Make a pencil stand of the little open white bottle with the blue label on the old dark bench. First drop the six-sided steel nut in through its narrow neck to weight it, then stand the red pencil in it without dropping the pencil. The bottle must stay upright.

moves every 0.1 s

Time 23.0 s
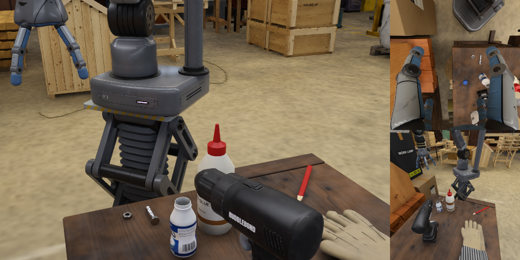C523 R438539418500600500591500459126t500427623i572500623m500572623r428500623e452472484

R499499502
Ri502500499r498500499
Ri509500496r491500496
Ri512500494r488500494
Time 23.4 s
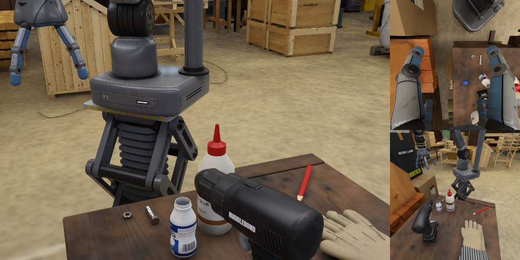C523 R438539418500600500591500459126t500427623i575500622m500572623r425500622e452472484

Ri520500487r480500487
hold
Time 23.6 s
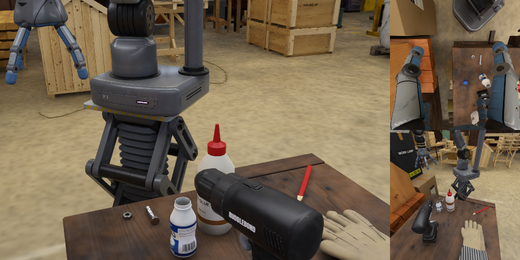C523 R438539418500600500591500459126t500427623i585500617m500572623r415500617e452472484

hold
Ri506500495r494500495
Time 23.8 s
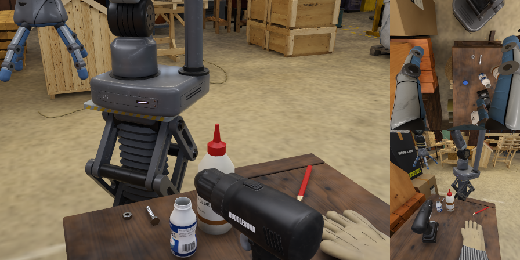C523 R438539418500600500591500459126t500427623i593500611m500572623r407500611e452472484

hold
Rt500501500i502500499m500499500r498500499
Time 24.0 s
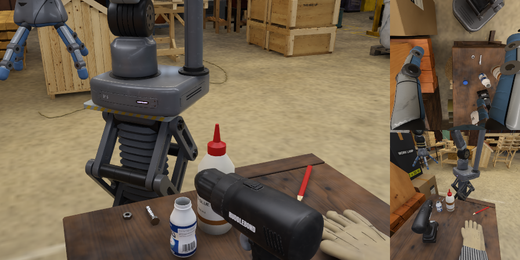C523 R438539418500600500591500459126t500427623i596500608m500572623r404500608e452472484

R502499501500501500500t500512500m500488500
R505499501500502500500t500512500
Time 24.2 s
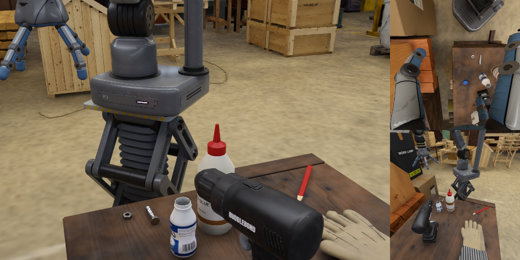C523 R439539418500600500591500458117t500434624i597500608m500565624r403500608e452472484

R507501501500504500500t500511499m500490499
R509504501499505500500t500507499m500490499
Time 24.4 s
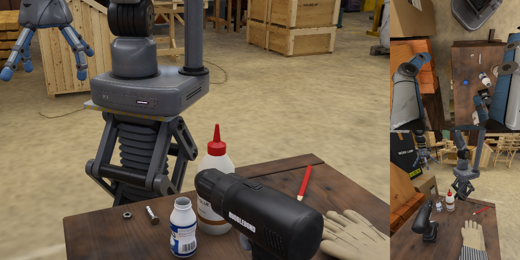C523 R441540418500600500589500455105t500441623i597500608m500559623r403500608e452472484

R510508501499506500500t500506500m500489500
R511510501500507500500t500505500m500488500
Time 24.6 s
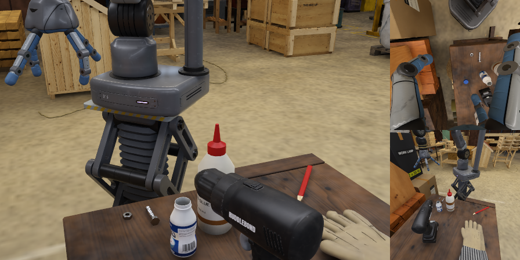C523 R443542418500600500587500450094t500445623i596500608m500552623r404500608e453472484

R512513501500509500500t500505500m500488499
R512516501500510500500t500507500m500488496
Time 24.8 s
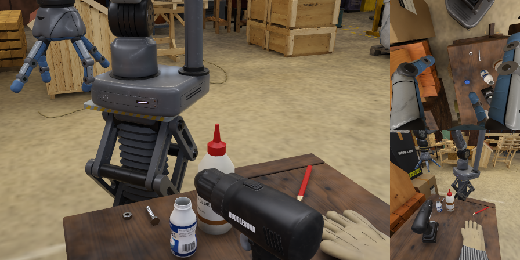C523 R446546417500600500583500444084t500448623i596500608m500545623r404500608e454472484

R512518501500511500500t500508500m500488492
R511519501500511499500t500508500m500486489
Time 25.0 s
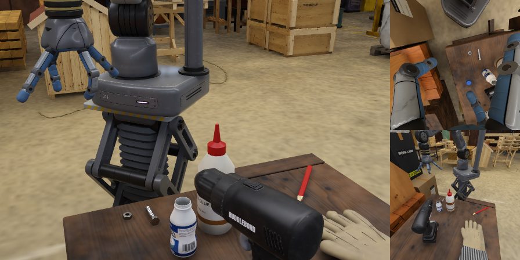C523 R449550417500600500578500438070t500453623i596500608m500537618r404500608e455473483

R510520501499510499500t500508498m500488492
R509520501499510500500t500508495m500489495
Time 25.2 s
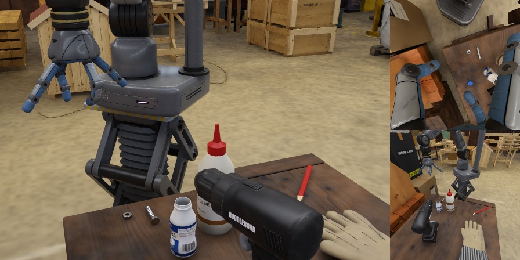C523 R451555417500600500573500432057t500458622i596500608m500529612r404500608e456473481

R510520501500510500500t500510492m500490498
R510520500500511500500t500512490m500494499
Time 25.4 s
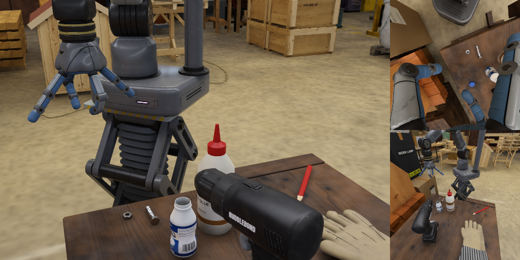C523 R453559417500600500567500426045t500465617i596500608m500523611r404500608e457475480

R508520501500511500500t500511493m500496500
R508519501500510500500t500508496
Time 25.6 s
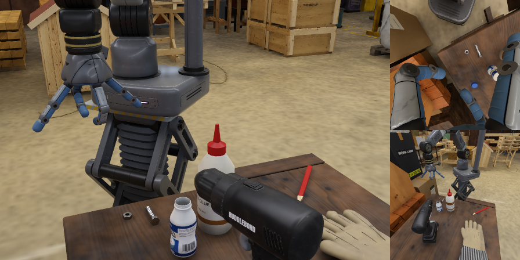C523 R455564417500600500561500421036t500472612i596500608m500522611r404500608e457476478

R508519501499510500500t500506499
R508520501499510500500t500505500
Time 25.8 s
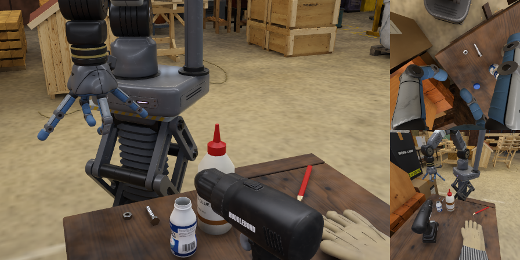C523 R457569417500600500554500416032t500475611i596500608m500521611r404500608e458477476

R508520501500511499500t500500501
R508521501500511499500t500503500
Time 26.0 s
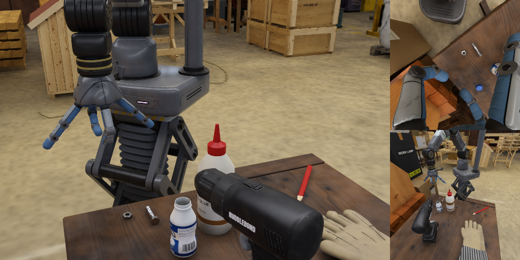C523 R459574416500600500547500412031t500476612i596500608m500521611r404500608e459479474

R507521501499510500500
R507520501499510500500
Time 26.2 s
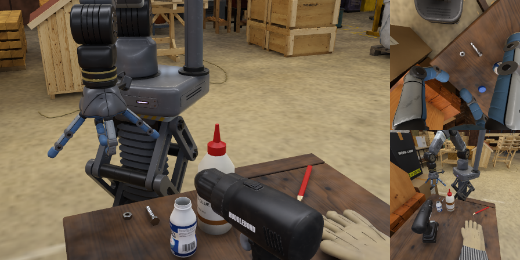C523 R461579416500600500540500408029t500479611i596500608m500521611r404500608e460481473

R508520501500511500500
R508521501500511500500
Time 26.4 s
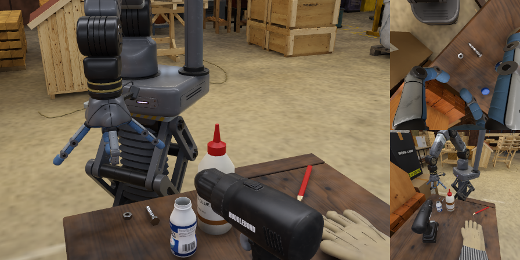C523 R463583416500600500532500405028t500479611i596500608m500521611r404500608e461483470

R507521500500510500500
R506520501500510500500
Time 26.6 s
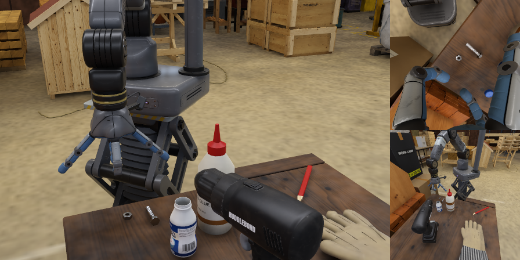C523 R464588416500600500525500403028t500479611i596500608m500521611r404500608e462486468

R506519501499510500500
R505518501499509500500
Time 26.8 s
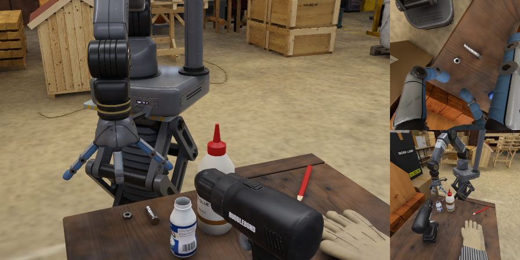C523 R466593416500600500517500401028t500479611i596500608m500521611r404500608e462488467

R504515501500508499500
R503513501500506499500
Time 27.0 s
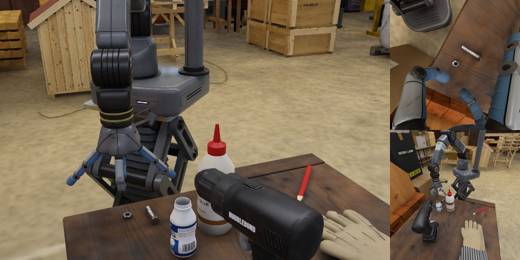C523 R467596416500600500512500401028t500479611i596500608m500521611r404500608e463491465

R502510501500505500500
R501507501499504500500
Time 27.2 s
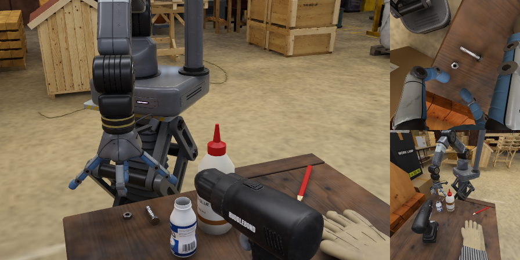C523 R467599416500600500508500400028t500479611i596500608m500521611r404500608e463492464

R501504501499503500500
R500502501
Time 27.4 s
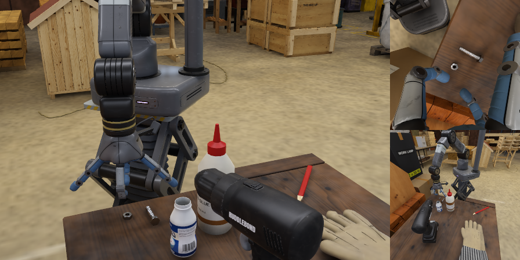C523 R467600416500600500506500400028t500479611i596500608m500521611r404500608e463493463

R500500501
R500499501500500500500
hold
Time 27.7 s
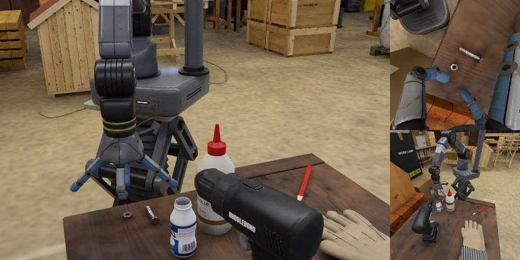C523 R467600416500600500506500400028t500479611i596500608m500521611r404500608e464493463

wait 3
R499498502
R499497503
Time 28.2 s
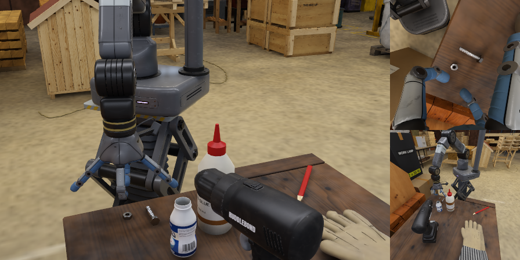C523 R467600416500600500506500400028t500479611i596500608m500521611r404500608e464493463

hold
hold
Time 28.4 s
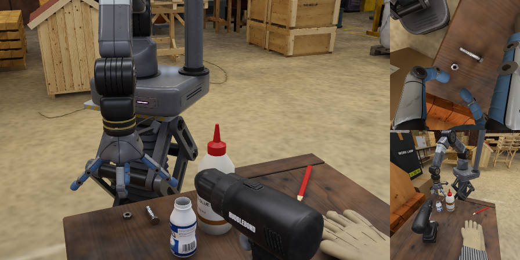C523 R467599416500600500506500400028t500479611i596500608m500521611r404500608e464493464

R499500501
R499508501
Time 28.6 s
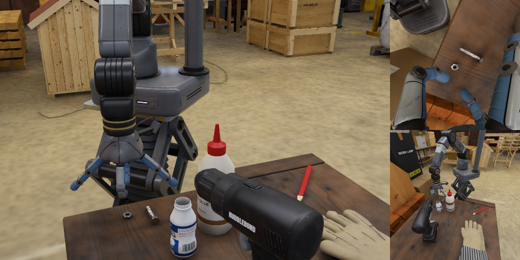C523 R467600416500600500506500400028t500479611i596500608m500521611r404500608e464493464

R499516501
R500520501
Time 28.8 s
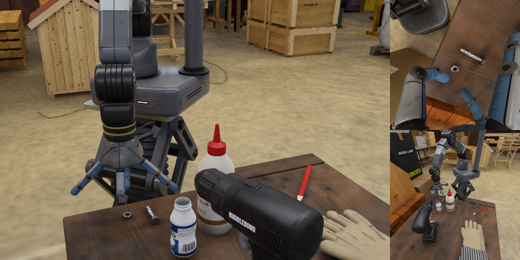C523 R467603416500600500506500400028t500479611i596500608m500521611r404500608e464496462

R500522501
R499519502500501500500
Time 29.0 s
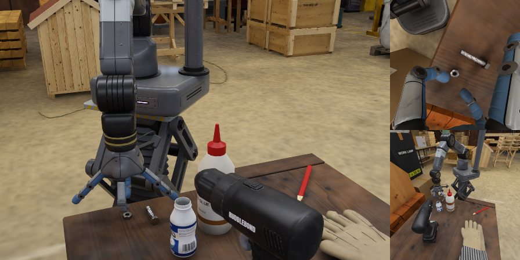C523 R467608416500600500506500400028t500479611i596500608m500521611r404500608e464499460

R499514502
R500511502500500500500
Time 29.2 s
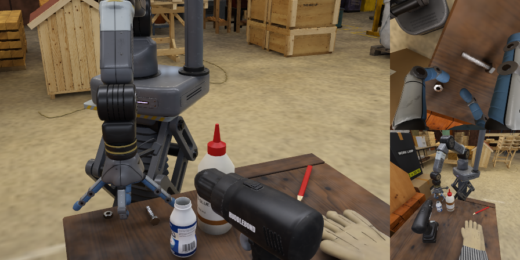C523 R467612416500600500505500400028t500479611i596500608m500521611r404500608e464502459

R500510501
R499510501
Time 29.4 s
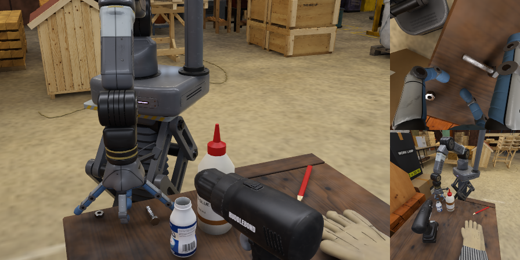C523 R467614416500600500506500400028t500479611i596500608m500521611r404500608e464504458

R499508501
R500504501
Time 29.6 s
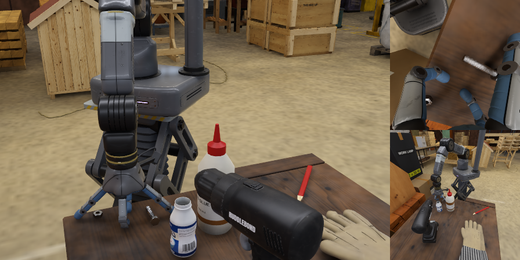C523 R467616416500600500506500400028t500479611i596500608m500521611r404500608e464505458

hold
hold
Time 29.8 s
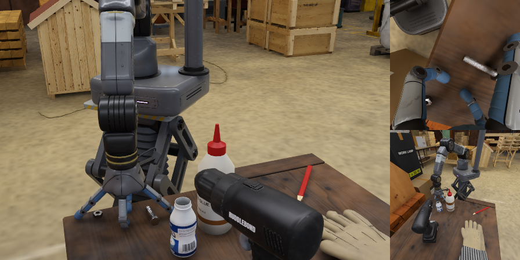C523 R467616416500600500506500400028t500479610i596500608m500520610r404500608e464505458

R500492501t500501500m500498500
R499483502500499500500t500502499i497500503m500495498r503500503
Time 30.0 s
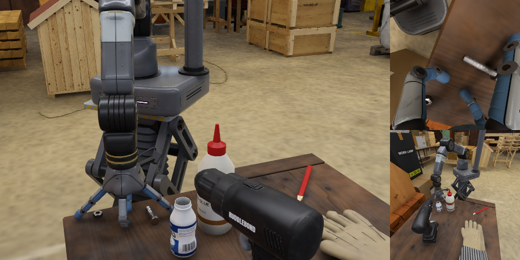C523 R467615416500600500506500400027t500480611i596500608m500520611r404500608e464504458

R497479502500494500500t500500501i499500500m500500501r501500500
R494481502500489500500t500499501i500500499m500502501r500500499
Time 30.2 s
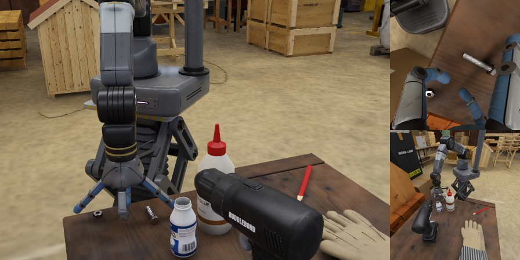C523 R467611416500600500509500400024t500481610i595500610m500518610r405500610e464501459

R493487502500486500500
R492493501500484500500i502500499r498500499
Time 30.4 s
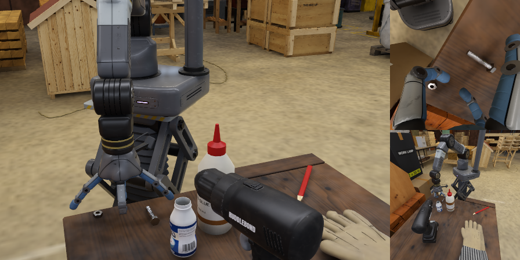C523 R465608416500600500520500402027t500480611i595500609m500520611r405500609e463499460

R492496501500483500500i500500501r500500501
R492498502500482500500i500500501r500500501
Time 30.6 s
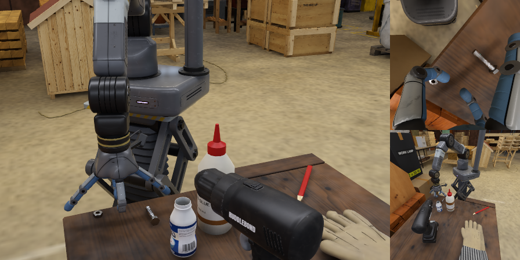C523 R463608416500600500532500405028t500479611i597500608m500520611r403500608e462498461

R492498502500482500500
R491498502500483500500
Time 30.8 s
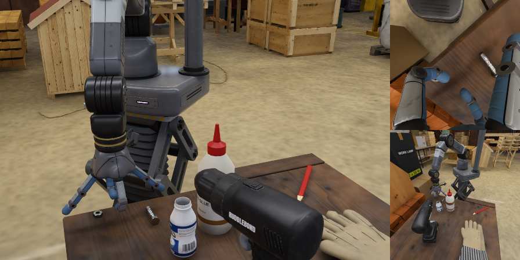C523 R462607417500600500545500411028t500479611i596500609m500521611r404500609e461498461

R491498502500483500500i501500499r499500499
R492498502500483500500
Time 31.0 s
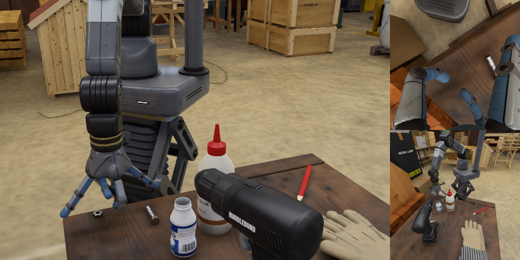C523 R460607417500600500557500418028t500479611i595500610m500521611r405500610e459498461

R492499502500483500500
R492499502500483500500
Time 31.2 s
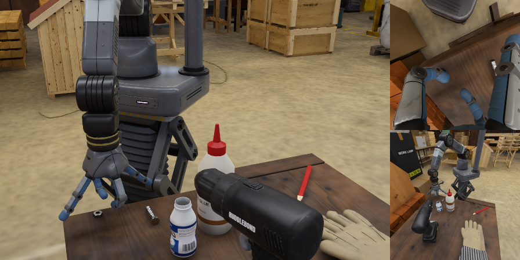C523 R458607417500600500567500426028t500479611i595500610m500521611r405500610e459498461

R492498502500482500500
R492498502500482500500
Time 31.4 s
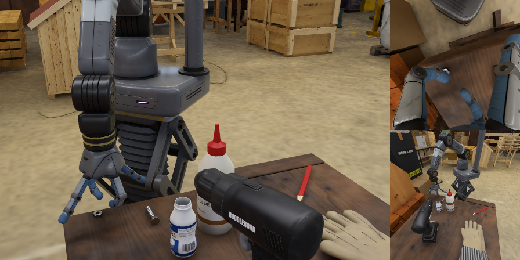C523 R457607417500600500577500436028t500479611i595500610m500521611r405500610e458498461

R492499502500483500500
R492500501500483500500
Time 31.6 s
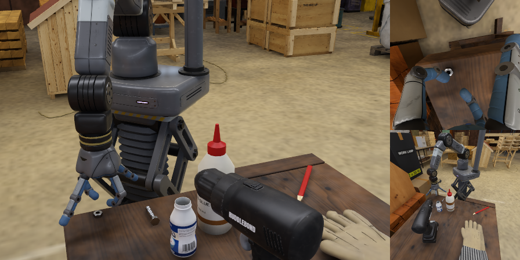C523 R455607418500600500584500446028t500479611i595500610m500521611r405500610e457497461

R492501501500483500500
R492502502500485500500
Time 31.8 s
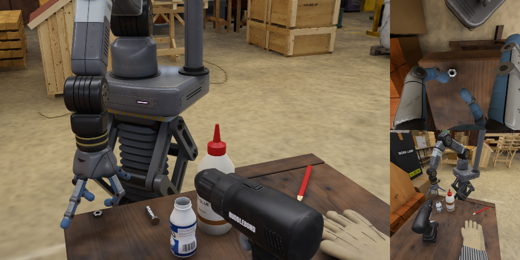C523 R453608418500600501591500458028t500479611i595500610m500521611r405500610e456498461

R494507502499489500500
R496512502500492500500
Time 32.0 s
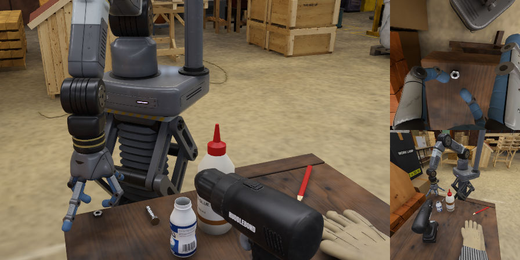C523 R452609418500600500594500466028t500479611i595500610m500521611r405500610e455499460

R498514502500496500500
R499513501
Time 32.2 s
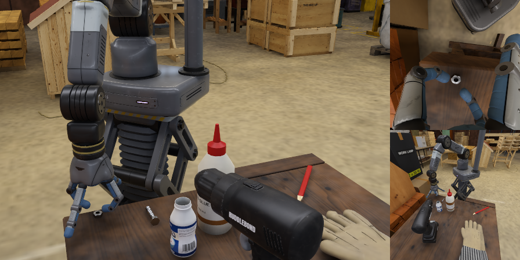C523 R451613418500600500595500470028t500479611i595500610m500521611r405500610e454501459

R500511501
R500509501
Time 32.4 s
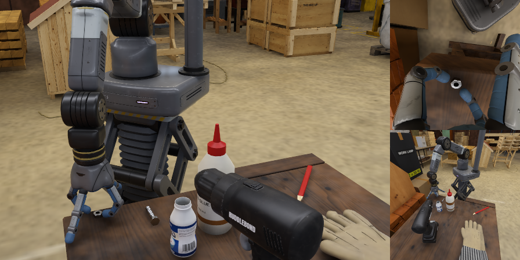C523 R451615418500600500595500470028t500479611i595500610m500521611r405500610e454503458

R500505501
hold
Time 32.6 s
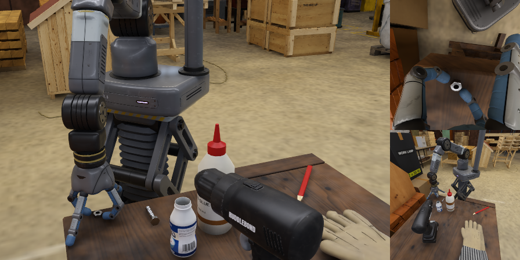C523 R451616418500600500595500470027t500480611i595500610m500520610r405500610e454504458

hold
Rt500509501m500491501
